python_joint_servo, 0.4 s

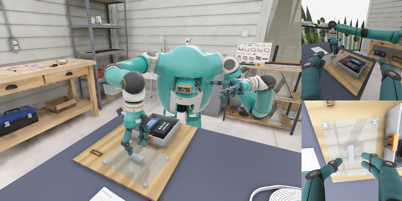R joints 103 52 -61 65 -96 96 63, 644 -227 77, 1 0 -100, -88 48 -1, 46, tips 0 -32 145, 12 31 147, -12 31 146. L joints 41 36 13 132 -79 68 -114, 413 86 231, 19 -98 -7, -98 -20 5, 126, tips 0 75 145, 12 -74 147, -12 -74 147. Torso joints 386. Camera 1139 -125 454, -92 -9 -37, -9 100 0
right.servo_j([1.803, 0.914, -1.057, 1.128, -1.678, 1.684, 1.100])
right.gripper.move(0.046)
right.move_thumb(0.000, -0.032, 0.145)
right.move_index(0.012, 0.031, 0.147)
right.move_middle(-0.012, 0.031, 0.146)
left.servo_j([0.716, 0.623, 0.225, 2.307, -1.372, 1.182, -1.988])
left.gripper.move(0.126)
left.move_thumb(0.000, 0.075, 0.145)
left.move_index(0.012, -0.074, 0.147)
left.move_middle(-0.012, -0.074, 0.147)
torso.move(0.386)

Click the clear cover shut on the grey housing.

right.servo_j([1.772, 0.892, -1.067, 1.094, -1.686, 1.651, 1.069])
right.gripper.move(0.032)
right.move_thumb(0.000, -0.025, 0.145)
right.move_index(0.012, 0.022, 0.147)
right.move_middle(-0.012, 0.022, 0.146)
